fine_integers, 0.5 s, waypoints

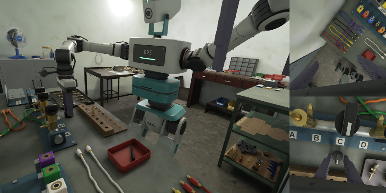R 482 -206 868, 0 0 -100, -22 -98 0, 40. L 464 464 1175, 0 0 -100, 59 -81 0, 128. Base. Camera 811 461 1195, -78 -54 -32, -59 81 8
48156,-20621,86835,-31223,3470,-19,3979,46371,46378,117504,-29848,-9728,-53,12800,0,0,0

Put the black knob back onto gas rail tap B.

48134,-20644,87061,-31215,3477,-24,0,46368,46373,117506,-29847,-9727,-53,12800,-4,-1,0
